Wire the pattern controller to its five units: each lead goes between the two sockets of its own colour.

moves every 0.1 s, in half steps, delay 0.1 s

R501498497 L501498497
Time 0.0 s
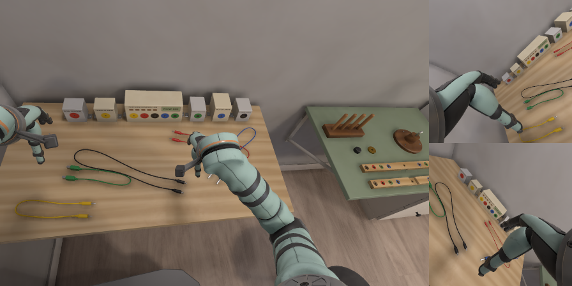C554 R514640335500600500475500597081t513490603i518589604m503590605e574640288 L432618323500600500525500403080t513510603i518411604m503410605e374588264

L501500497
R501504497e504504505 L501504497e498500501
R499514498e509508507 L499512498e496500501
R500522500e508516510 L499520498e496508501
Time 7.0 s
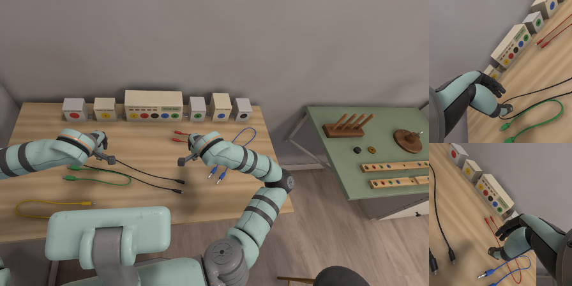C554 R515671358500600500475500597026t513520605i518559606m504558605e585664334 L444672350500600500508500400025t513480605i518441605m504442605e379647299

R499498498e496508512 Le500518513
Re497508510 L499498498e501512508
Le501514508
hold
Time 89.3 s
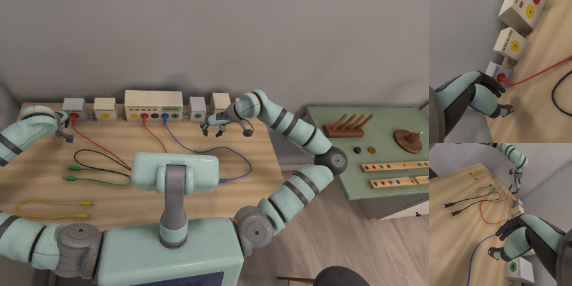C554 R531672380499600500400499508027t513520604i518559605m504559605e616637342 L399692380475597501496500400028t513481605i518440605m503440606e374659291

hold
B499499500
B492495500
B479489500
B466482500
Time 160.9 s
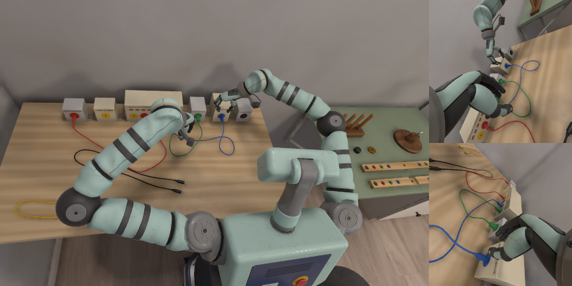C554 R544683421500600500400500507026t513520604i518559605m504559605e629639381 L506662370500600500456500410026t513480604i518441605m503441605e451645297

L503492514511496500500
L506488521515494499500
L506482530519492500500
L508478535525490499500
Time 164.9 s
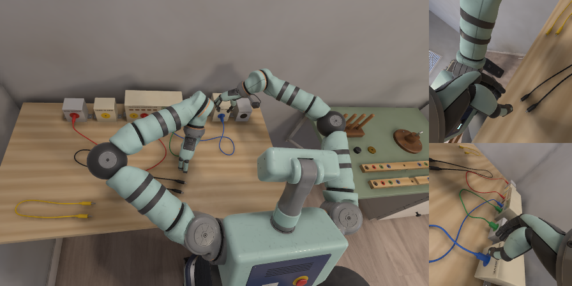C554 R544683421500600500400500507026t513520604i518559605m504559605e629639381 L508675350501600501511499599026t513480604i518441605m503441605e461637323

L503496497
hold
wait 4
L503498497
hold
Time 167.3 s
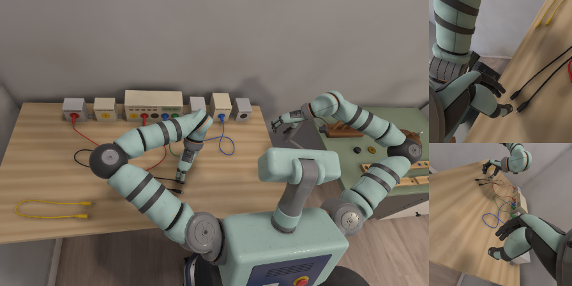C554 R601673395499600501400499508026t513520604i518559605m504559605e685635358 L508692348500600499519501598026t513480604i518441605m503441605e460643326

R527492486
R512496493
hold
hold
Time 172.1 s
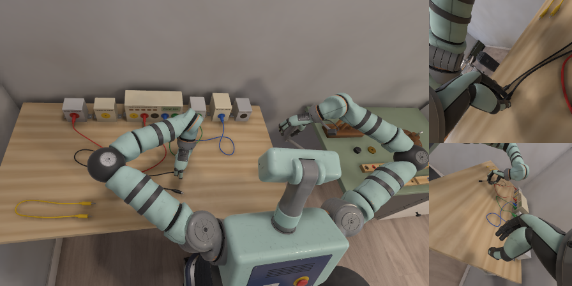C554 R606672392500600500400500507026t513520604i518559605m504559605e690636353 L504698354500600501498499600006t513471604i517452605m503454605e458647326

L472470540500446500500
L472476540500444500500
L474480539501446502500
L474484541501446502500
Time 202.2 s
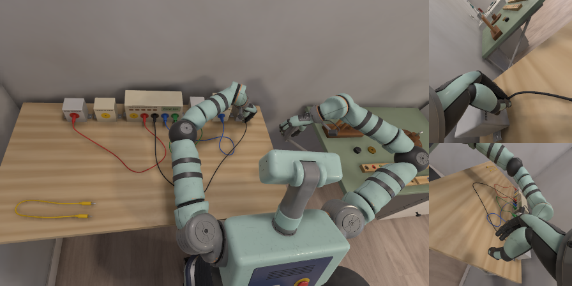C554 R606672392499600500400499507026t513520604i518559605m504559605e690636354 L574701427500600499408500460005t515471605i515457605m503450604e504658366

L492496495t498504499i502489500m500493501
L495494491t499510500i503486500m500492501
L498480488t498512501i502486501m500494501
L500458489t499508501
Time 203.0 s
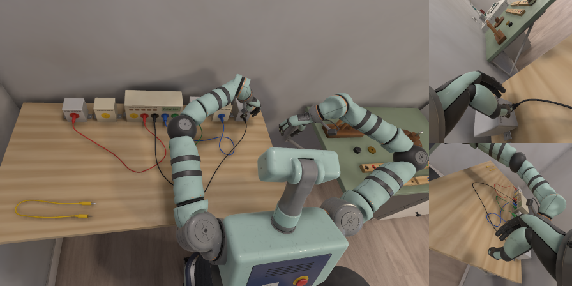C554 R606672392500600500400500507026t513520604i518559605m504559605e690636354 L575689426500600501409500459026t513480604i518441605m503441605e504651364

L507466502
L504480499
hold
L499496496
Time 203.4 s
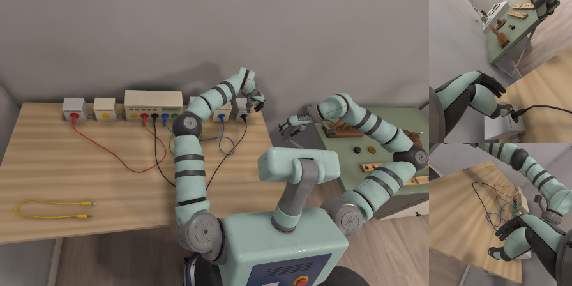C554 R606672392500600500400500507026t513520604i518559605m504559605e690636354 L576683427500600500409500459026t513480604i518441605m503441605e507647364

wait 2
L488498485500506500500
L474500469500514500500
L453502447500528500500
L435504426500540500500
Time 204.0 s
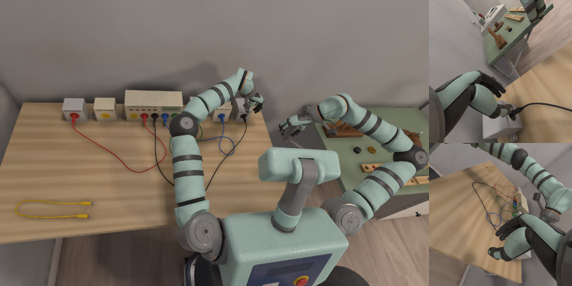C554 R606672392499600500400499507026t513520604i518559605m504559605e690636354 L574683424500600501407500464026t513480604i518441605m503441605e503647363

L427504416500550500500
L426502414498554501500
L428502413498556501500
L429504415498558501500
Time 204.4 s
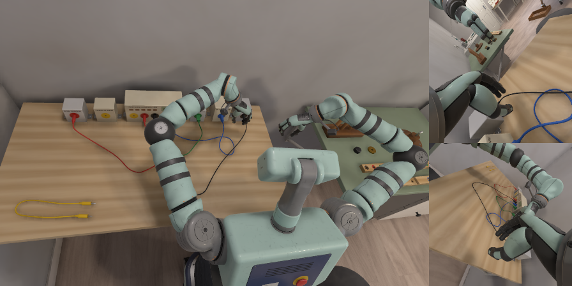C554 R606672392500600500400500507026t513520604i518559605m504559605e690636353 L559684407500600501400500499026t513480604i518441605m503441605e486649356

L430504419496558501500
L431504421496556501500
L432504418498556501500
L432502418498556501500
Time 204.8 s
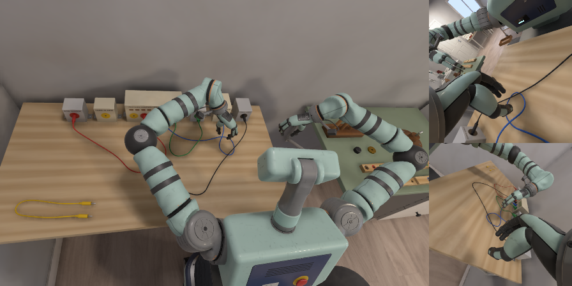C554 R606672392500600500400500507026t513520604i518559605m504559605e690636354 L543686390500600501409500541026t513480604i518441605m503441605e474650348

L433504420496558501500
L433504420498558501500
L433504420498556501500
L430506419498556501500
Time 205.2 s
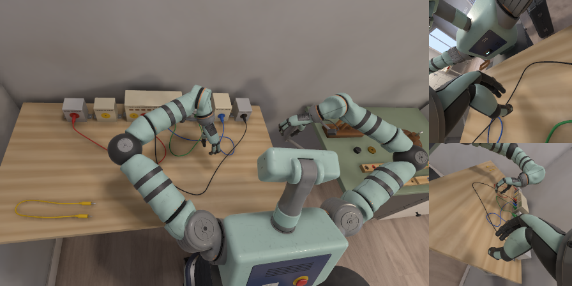C554 R606672392500600500400500507026t513520604i518559605m504559605e690636354 L528687372501600501434500575026t513480604i518441605m503441605e465649338

L429508415499556503500e472486446
L428508413499556503500e472486440
L430508417496552501500e473490437
L434510422498544501500
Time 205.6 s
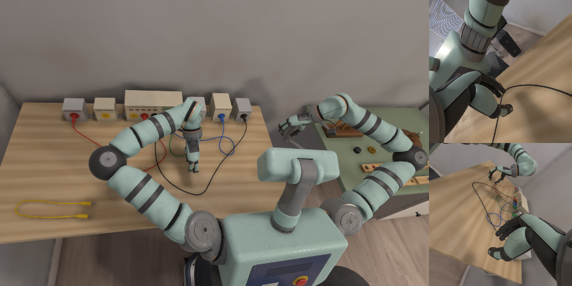C554 R606672392500600500400500507026t513520604i518559605m504559605e690637354 L512690354501600501471499596026t513480604i518441605m503441605e458647325

L450508439499528503500
L469506462
L487502481
hold
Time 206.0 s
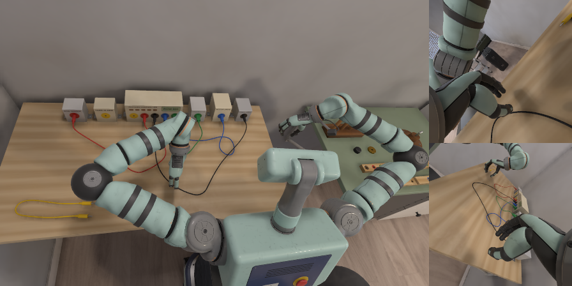C554 R605672392500600500400500507026t513520604i518559605m504559605e690636354 L501692341500600500492500600026t513480604i518441605m503441605e453646312

hold
hold
hold
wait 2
L502498499
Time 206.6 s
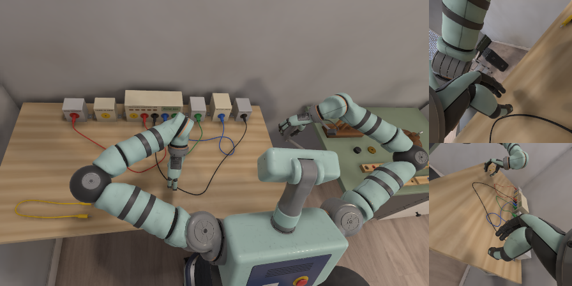C554 R605672392500600500400500507026t513520604i518559605m504559605e690636354 L500692341500600500492500600026t513480604i518441605m503441605e453646311

hold
hold
hold
B499506500
B498517500
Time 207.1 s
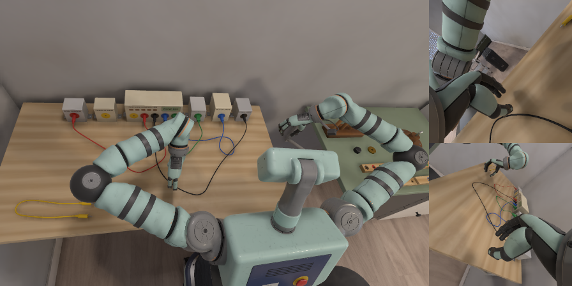C554 R605672392500600500400500507026t513520604i518559605m504559605e690636354 L500692341500600500492500600026t513480604i518441605m503441605e453646312

B497529500
B496540500
B494549501
B493556501
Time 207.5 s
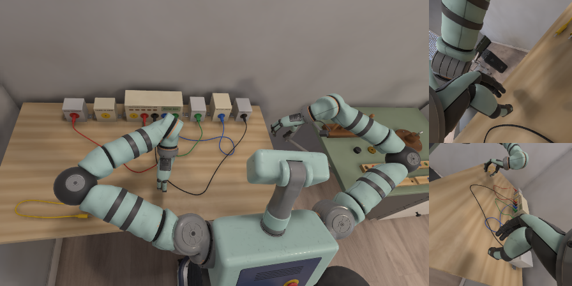C554 R595672389499600500400499507026t513520604i518559605m504559605e678636351 L489692338499600500492500600026t513480604i518441605m503441605e441646308

B493560501
B493562500
B493561500
B494559501
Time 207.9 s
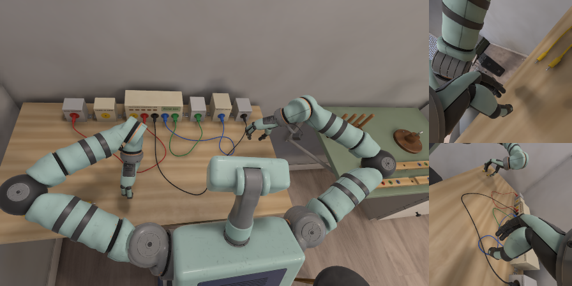C554 R568672382500600500400500507026t513520604i518559605m504559605e653636343 L463692330500600500492500600026t513480604i518441605m503441605e416646300

B494554501
B495546500
L506496498500502500500 B496536500
B497526501
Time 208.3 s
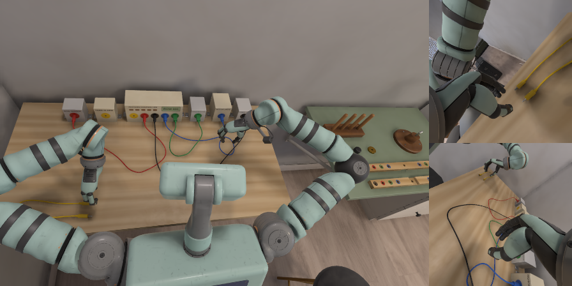C554 R544672375500600500400500507026t513520604i518559605m504559605e630636337 L439692323500600500492500600026t513480604i518441605m503441605e393646294

B498515501
hold
hold
hold
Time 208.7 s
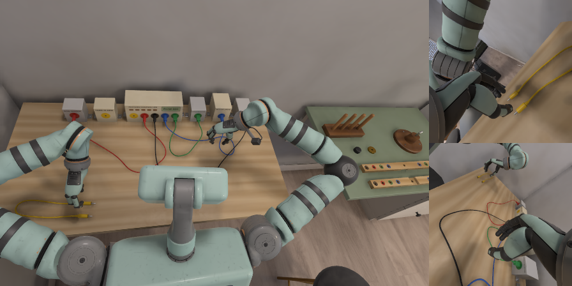C554 R537672373500600500400500507026t513520604i518559605m504559605e622636334 L432692321500600500492500600026t513480604i518441605m503441605e385646292

hold
hold
hold
hold
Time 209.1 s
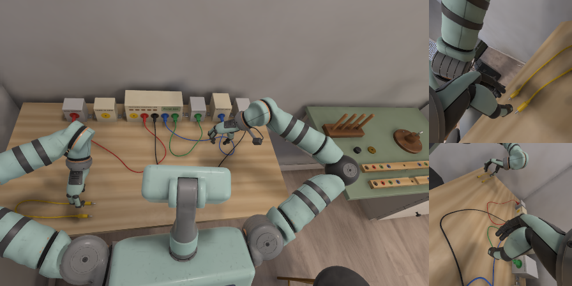C554 R537672373500600500400500507026t513520604i518559605m504559605e622636335 L433692321500600500492500600026t513480604i518441605m503441605e385646291

hold
L499512498
L497526499
L497538499
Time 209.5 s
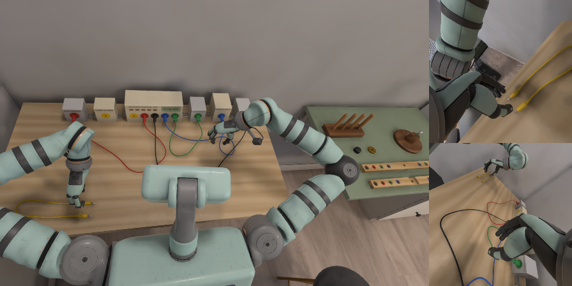C554 R538672373500600500400500507026t513520604i518559605m504559605e622636335 L433693321500600500492500600026t513480604i518441605m503441605e385647291

L499546498
L499546498
L500540500
L499532498
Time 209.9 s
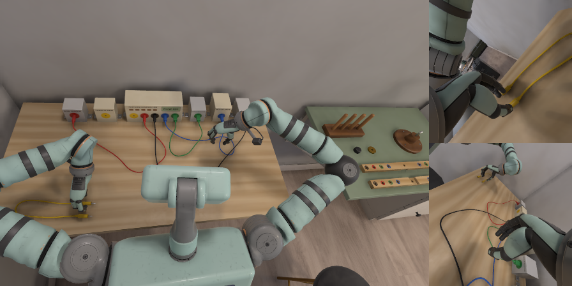C554 R537672373500600500400500507026t513520604i518559605m504559605e622636335 L432704321500600500492500600026t513480604i518441605m503441605e385650293

L501522497
L501512497
L499506498
hold
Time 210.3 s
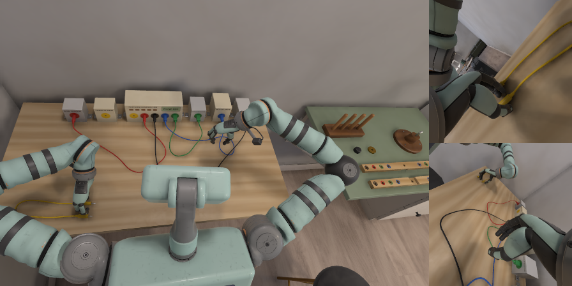C554 R537672373500600500400500507026t513520604i518559605m504559605e622636335 L432710321500600500492500600026t513480604i518441605m503441605e385652294

L500500500
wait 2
Lt500496500i500505500m500505500
L502498499
Lm500505500
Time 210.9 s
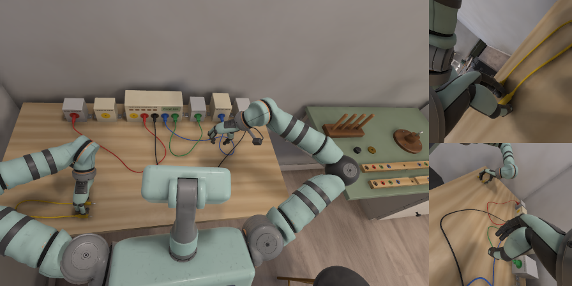C554 R538672373500600500400500507026t513520604i518559605m504559605e622636335 L432710321500600500492500600023t513479604i518442605m503443605e385652294

Lt500497500i500506500m500505500
Lt500497500m500505500
Li500506500m500505500
Lt500497501i499507500m500505500
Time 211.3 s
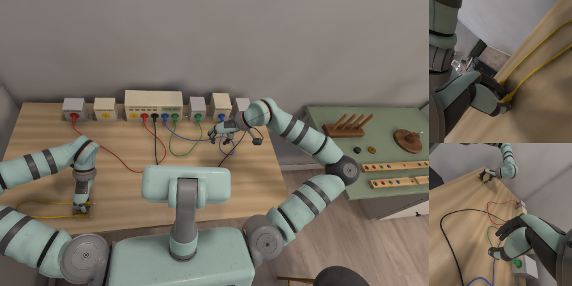C554 R538672373500600500400500507026t513520604i518559605m504559605e622636335 L432710321500600500492500600014t513475604i518447606m503449605e385652294

Lt500497500i499507499m500505500
Lt500498500i500508499m500506500
Lt500495499m500502499
Lt501486495i499509496m500504497
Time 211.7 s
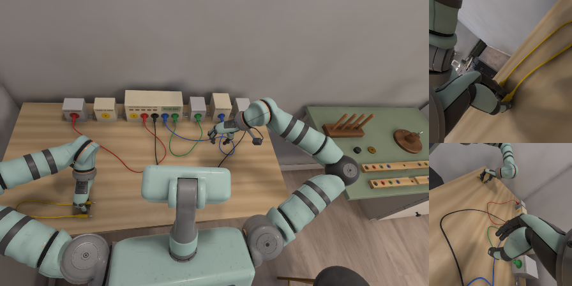C554 R538672373500600500400500507026t513520604i518559605m504559605e622636335 L432710321500600499492501600009t513474605i518452606m503453606e385652294

Lt502476491i498514494m501506496
L500500500t503474489i498515492m501507496
Li499516493m501508497
L502498499m500508496
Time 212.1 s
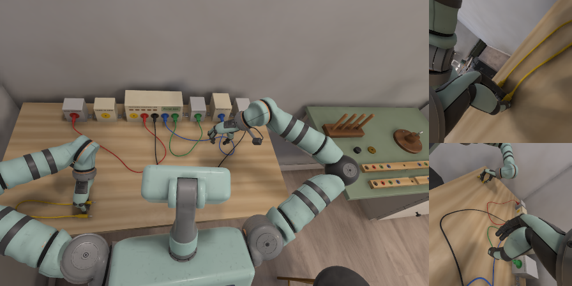C554 R537672373500600500400500507026t513520604i518559605m504559605e622636335 L432710321500600500492500600006t513472604i514453605m504454605e385652294

L501490502t502476490i503516493m500507497
L499478504500498500500
L500460513500490500500
L501448525500480500500
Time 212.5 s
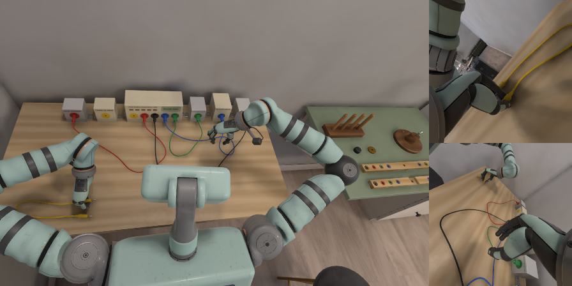C554 R537672373500600500400500507026t513520604i518559605m504559605e622636335 L432707322500600500491500600006t513472604i515453605m503454605e385651294

L500446542500466500500
L501450555500454500500
L500460564501450502500
L498468566501448502500e509498526
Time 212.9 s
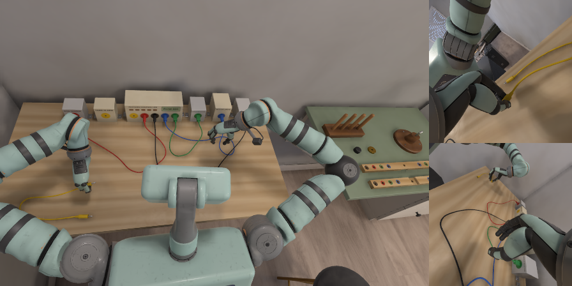C554 R538672373500600500400500507026t513520604i518559605m504559605e622636335 L432696333500600500463500593006t513472604i515453605m503454605e386649296

L498476566502446499500e511494526
L499482568502446499500e509502526
L500486570501446502500
L499492573501446502500
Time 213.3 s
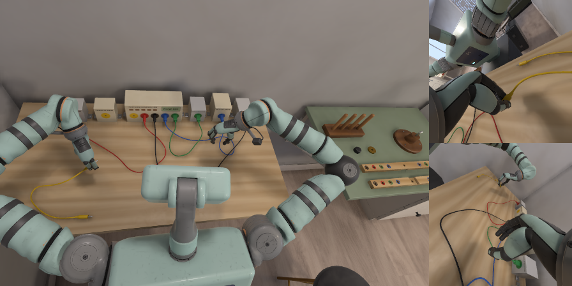C554 R538672373500600500400500507026t513520604i518559605m504559605e622636335 L432691349500600499428501570006t513472604i515453605m503454605e388649301

L499496573502446499500t500476490
L499500573502446499500
L497502575503446501500
L497508580503444501500
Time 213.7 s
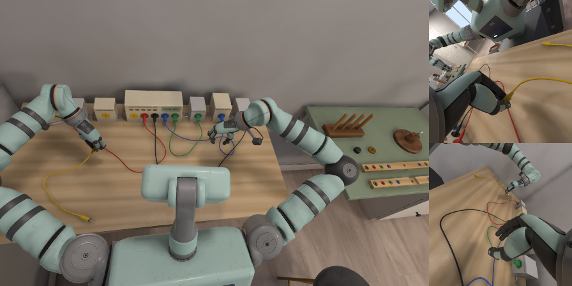C554 R537672373500600500400500507026t513520604i518559605m504559605e622637335 L432691366500600499406501535006t512472604i515453605m503454605e390651307

L498516584503444501500
L496522584503448501500
L496528578503462501500
L496532565503478501500
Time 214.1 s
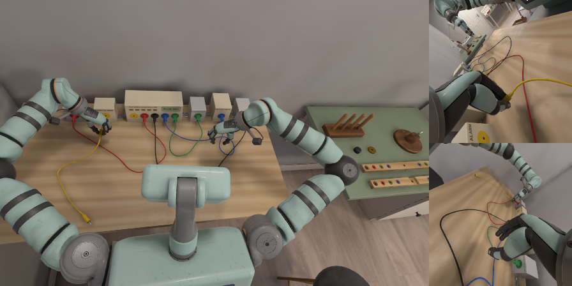C554 R537672373500600500400500507026t513520604i518559605m504559605e622637335 L431695385500600499400500496006t512472604i515453605m503454605e393654314

L497526544503490501500
L497518522
L499510509
L500502500
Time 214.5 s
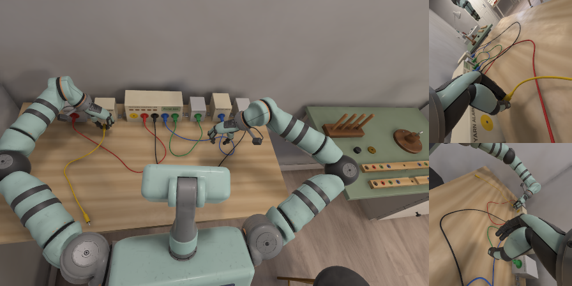C554 R538672373500600500400500507026t513520604i518559605m504559605e622637335 L430700393500600499401500489006t512472604i515453605m503454605e397658321

hold
hold
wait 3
L499496504500502500500
L498496513
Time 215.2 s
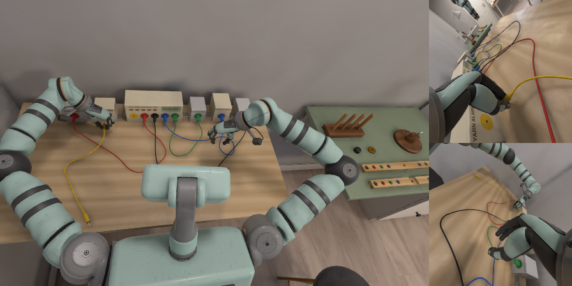C554 R538672373500600500400500507026t513520604i518559605m504559605e622637335 L430701394500600500401500489006t512472604i515453605m503454605e398658322

L498498518500504500500
L497498520502504499500
L496496518503504501500
L498496511
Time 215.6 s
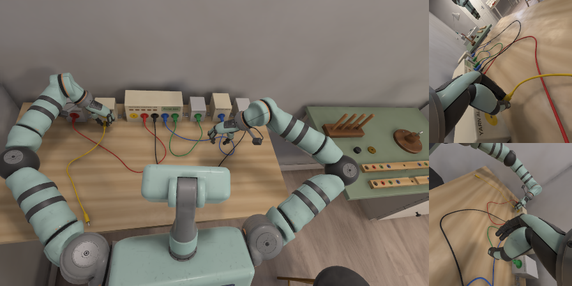C554 R538672373500600500400500507026t513520604i518559605m504559605e622637335 L429701398500600500400500492006t512472604i515453605m503454605e402659326

L501498508
L498498507500500500500
L498496505
L499496504
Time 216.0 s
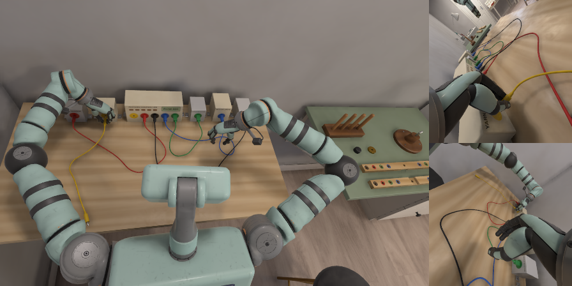C554 R538672373500600500400500507026t513520604i518559605m504559605e622637335 L429701401500600500400500493006t512472604i515453605m503454605e405659329

L501496504500502500500
L501496502
hold
hold
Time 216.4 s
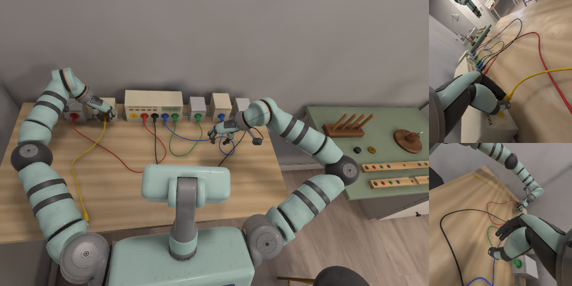C554 R538672373500600500400500507026t513520604i518559605m504559605e622637335 L428700402500600500400500494006t512472604i515453605m503454605e407659331

L500498500502504499500
L501500502502508499500
L501500504501508502500
L501498504501508502500
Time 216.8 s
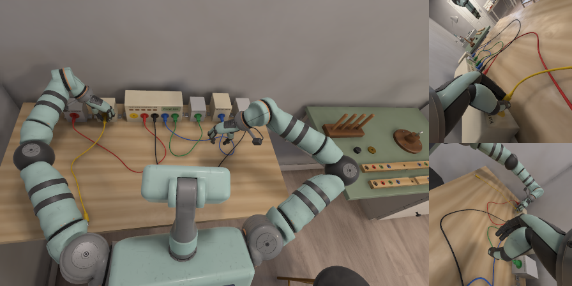C554 R537672373500600500400500507026t513520604i518559605m504559605e622637335 L428701403500600500400500497006t512472604i515453605m503454605e408660332

L501498502500506500500
L500500500500504500500
Lt499476489i501517492
hold
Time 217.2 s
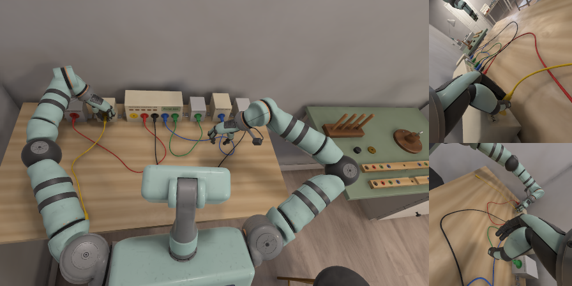C554 R538672373500600500400500507026t513520604i518559605m504559605e622637335 L428701404500600500400500501006t513472604i515453605m503454605e412660335

Li500515493
Li496509497
Lt497480493i496506498m500504498
Lt499493498i499502499m500501499
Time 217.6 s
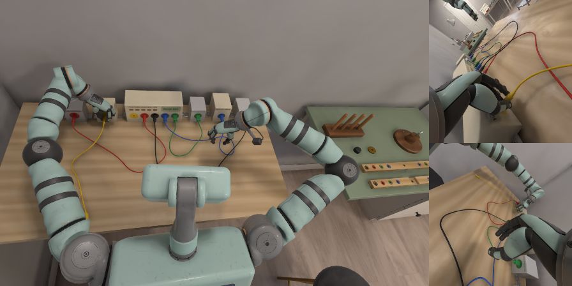C554 R538672373500600500400500507026t513520604i518559605m504559605e622637335 L428701404500600500400500501006t514473604i522454605m504455605e412660335

Lt500501500i502501499m500500499
Lt500502500i502500499m500499500
Lt500502500i501499500m500498500
Lt499502500i501498500m500497500
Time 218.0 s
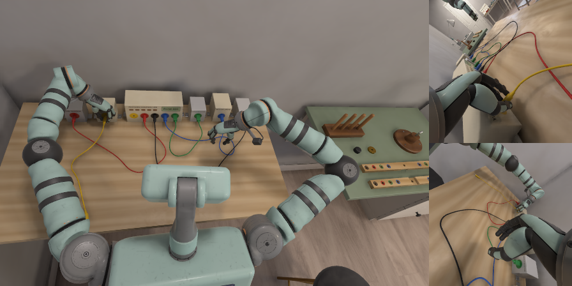C554 R538672373500600500400500507026t513520604i518559605m504559605e622637335 L428701404500600500400500501010t515475605i523452605m503454604e412660335

Lt499504500i501492500m500493500
Lt498504500i498491500m500493501
Lt499502500i497494500m500494501
Lt499499500i496498500
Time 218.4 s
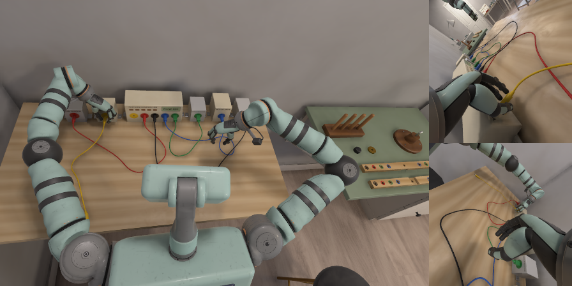C554 R538672373500600500400500507026t513520604i518559605m504559605e622637335 L428701404500600500400500502019t514479605i523446605m503448605e412660335

Lt499498500i497500500
L502498493500490500500
L502498489500478500500i498501500
L501498485500464500500t500499500
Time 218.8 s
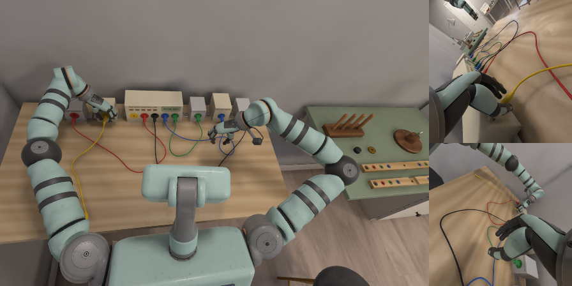C554 R538672373500600500400500507026t513520604i518559605m504559605e622637335 L428701404500600500400500498021t513478605i519444605m503445605e410660334

L500498483500456500500e454494455
L500496483501456497500
L501496485501462497500
L501498491499478498500
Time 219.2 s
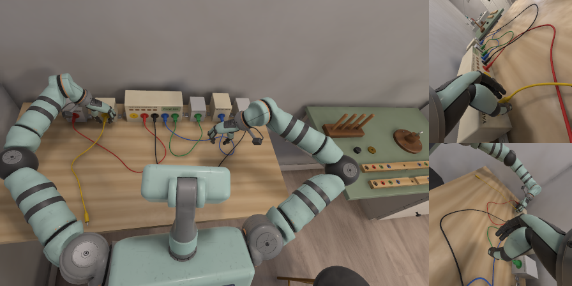C554 R537672373500600500400500507026t513520604i518559605m504559605e622636334 L428701401500600500405500469020t513477605i517445605m503445605e399658324

hold
hold
hold
hold
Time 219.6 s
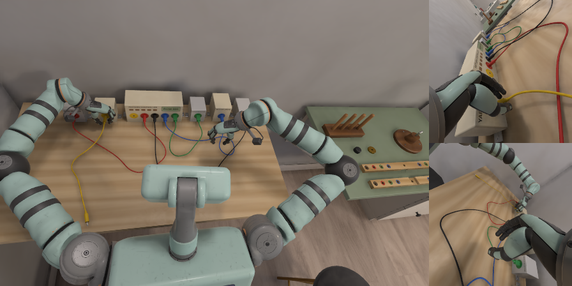C554 R538672373500600500400500507026t513520604i518559605m504559605e622636335 L428701401500600500409500459020t513477605i517445605m503445605e397658321

hold
L499496496
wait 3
Lt500495500i500505500m500506500
hold
